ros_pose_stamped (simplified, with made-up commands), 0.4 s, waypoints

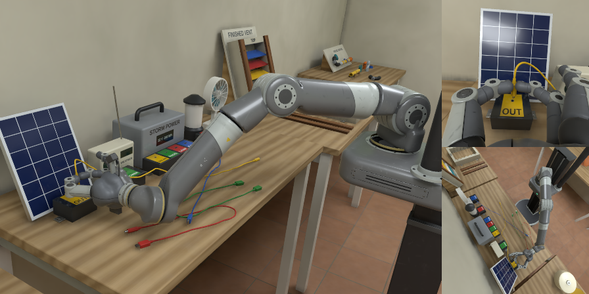R 746 550 110, 100 2 -5, 2 -100 1, 2, tips 0 -16 156, 30 94 176, 0 10 160, -30 95 177. Base. Camera -93 1257 646, 46 -81 -37, -85 -52 9
pose: {position: {x: 0.7458, y: 0.5505, z: 0.1100}, orientation: {x: -0.724, y: -0.009, z: -0.690, w: 0.002}}
gripper: {position: 0.0024}
thumb: {thumb_x: 0.0000, thumb_y: -0.0160, thumb_z: 0.1565}
index: {index_x: 0.0303, index_y: 0.0942, index_z: 0.1759}
middle: {middle_x: 0.0000, middle_y: 0.0097, middle_z: 0.1596}
ring: {ring_x: -0.0303, ring_y: 0.0948, ring_z: 0.1766}
base: {forward: 0.0000, left: 0.0000, turn_left: 0.000}

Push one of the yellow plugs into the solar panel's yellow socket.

pose: {position: {x: 0.7632, y: 0.5511, z: 0.0835}, orientation: {x: -0.723, y: -0.004, z: -0.691, w: 0.006}}
gripper: {position: 0.0000}
thumb: {thumb_x: 0.0000, thumb_y: 0.0060, thumb_z: 0.1403}
index: {index_x: 0.0303, index_y: 0.0943, index_z: 0.1759}
middle: {middle_x: 0.0000, middle_y: -0.0244, middle_z: 0.1313}
base: {forward: -0.0002, left: 0.0000, turn_left: 0.000}
